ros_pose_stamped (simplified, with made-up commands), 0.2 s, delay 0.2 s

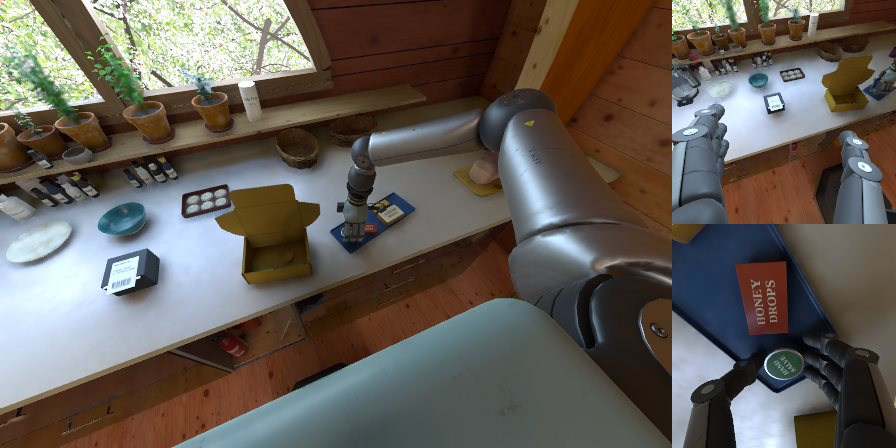R 547 -247 22, -1 9 -100, -96 27 3, 44, tips 0 -32 145, 23 30 147, 0 30 147, -23 30 146. L 241 471 428, 82 -24 -52, -33 -94 -9, 126, tips 0 76 145, 23 -74 147, 0 -74 147, -23 -74 147. Base. Head -21 51. Camera 122 -27 657, 58 -23 -78, -36 -93 0
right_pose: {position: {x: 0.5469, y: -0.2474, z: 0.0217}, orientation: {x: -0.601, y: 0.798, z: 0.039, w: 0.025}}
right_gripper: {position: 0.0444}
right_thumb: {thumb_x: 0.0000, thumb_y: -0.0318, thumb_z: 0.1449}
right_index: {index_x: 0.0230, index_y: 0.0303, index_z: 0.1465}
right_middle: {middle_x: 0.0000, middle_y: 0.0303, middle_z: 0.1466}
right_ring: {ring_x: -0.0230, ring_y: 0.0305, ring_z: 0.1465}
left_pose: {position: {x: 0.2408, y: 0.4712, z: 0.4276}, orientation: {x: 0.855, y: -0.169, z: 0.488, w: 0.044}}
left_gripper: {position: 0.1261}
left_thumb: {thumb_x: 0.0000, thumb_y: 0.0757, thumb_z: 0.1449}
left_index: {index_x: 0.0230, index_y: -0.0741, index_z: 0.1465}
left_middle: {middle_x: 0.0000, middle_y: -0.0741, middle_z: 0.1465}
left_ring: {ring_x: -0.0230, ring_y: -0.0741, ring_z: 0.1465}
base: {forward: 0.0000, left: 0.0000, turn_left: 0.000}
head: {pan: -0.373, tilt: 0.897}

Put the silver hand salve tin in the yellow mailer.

right_pose: {position: {x: 0.5468, y: -0.2474, z: 0.0317}, orientation: {x: -0.601, y: 0.798, z: 0.040, w: 0.024}}
right_gripper: {position: 0.0253}
right_thumb: {thumb_x: 0.0000, thumb_y: -0.0222, thumb_z: 0.1432}
right_index: {index_x: 0.0230, index_y: 0.0230, index_z: 0.1460}
right_middle: {middle_x: 0.0000, middle_y: 0.0217, middle_z: 0.1456}
right_ring: {ring_x: -0.0230, ring_y: 0.0234, ring_z: 0.1461}
left_pose: {position: {x: 0.2410, y: 0.4709, z: 0.4277}, orientation: {x: 0.855, y: -0.168, z: 0.488, w: 0.045}}
base: {forward: -0.0001, left: 0.0002, turn_left: 0.000}
